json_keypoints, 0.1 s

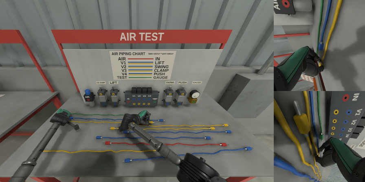R 534 -91 862, -2 -77 -63, 100 -2 0, 1, tips 15 35 123, 16 58 125, 6 44 71, -10 40 63, -21 39 57. L 549 549 863, 1 76 -65, -100 1 0, 4, tips 15 -32 124, 16 -58 126, 6 -44 74, -10 -40 66, -21 -39 59. Base. Head 0 30. Camera 115 0 1395, 84 0 -54, 0 -100 0
{"right": {"points": [536.4, 2.1, 938.4, 523.4, -90.3, 862.3, 544.7, -90.8, 862.3], "thumb": [14.5, 34.5, 123.5], "index": [16.4, 57.9, 124.5], "middle": [6.4, 43.8, 71.4], "ring": [-9.9, 39.8, 63.3], "little": [-21.2, 39.1, 57.0]}, "left": {"points": [548.1, 457.7, 940.2, 537.2, 549.5, 862.7, 561.1, 549.2, 862.7], "thumb": [14.8, -32.0, 124.5], "index": [15.7, -58.0, 126.1], "middle": [6.2, -43.9, 73.9], "ring": [-9.6, -40.1, 65.9], "little": [-21.4, -39.3, 59.4]}, "base": [0.0, 0.0, 0.000], "head": [-0.002, 0.520]}

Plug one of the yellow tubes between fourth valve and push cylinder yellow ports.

{"right": {"points": [536.6, 2.2, 940.1, 524.2, -90.2, 863.9, 544.2, -90.7, 863.9], "thumb": [17.1, 51.4, 117.9], "index": [18.8, 42.1, 118.4], "middle": [6.4, 43.8, 69.2], "ring": [-10.0, 39.9, 61.1], "little": [-20.4, 40.2, 54.7]}, "left": {"points": [548.4, 457.9, 940.9, 539.3, 549.5, 863.3, 559.3, 549.3, 863.3], "thumb": [15.9, -42.1, 121.3], "index": [17.6, -47.8, 122.2], "middle": [6.2, -43.9, 70.9], "ring": [-9.6, -40.1, 62.9], "little": [-20.4, -39.3, 56.4]}, "base": [0.0, 0.1, 0.000], "head": [0.001, 0.518]}
